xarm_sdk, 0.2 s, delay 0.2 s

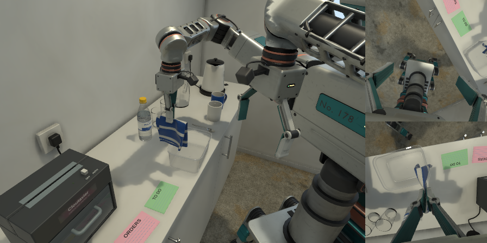R 541 -336 234, 1 0 -100, 67 74 1, 3. L 419 -13 349, 0 0 -100, 0 -100 0, 144. Camera 745 336 656, -30 -80 -53, -94 33 3
right.set_servo_cartesian([541.4, -335.9, 234.3, 179.4, 0.5, 137.6])
right.set_gripper_position(18)
left.set_servo_cartesian([418.6, -13.4, 348.6, 179.9, 0.2, 0.1])
left.set_gripper_position(850)

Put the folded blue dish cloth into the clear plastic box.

right.set_servo_cartesian([475.6, -323.0, 239.9, 179.8, -0.1, 139.6])
right.set_gripper_position(0)
left.set_servo_cartesian([418.6, -13.6, 348.7, 179.9, 0.1, 0.1])
